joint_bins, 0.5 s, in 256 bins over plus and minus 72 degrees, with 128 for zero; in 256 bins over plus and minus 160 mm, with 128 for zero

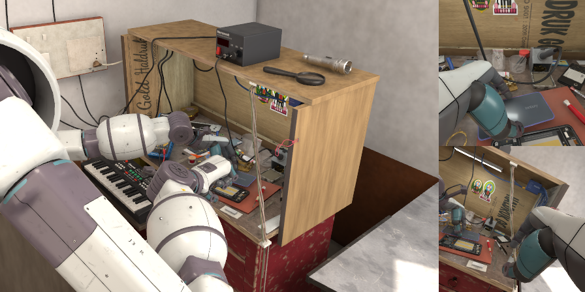R joints 37 52 -56 132 -16 -61 80, 582 -114 930, 48 18 -86, 87 2 50, 20, tips 21 30 154, 23 86 155, 9 55 92. L joints 42 23 -33 85 19 -52 62, 818 110 792, 18 -47 -86, -94 -35 0, 36, tips 22 -19 153, 21 -96 155, 9 -54 93. Torso joints 528. Base. Camera -74 -853 1592, 58 66 -47, 76 -65 3

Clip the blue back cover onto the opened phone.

128 128 128 128 128 128 128 44 128 128 128 128 128 128 128 128 128 128 128 128 128 128 128 128 29 128 121 127 129 138 127 128 129 127 128 128 128 128
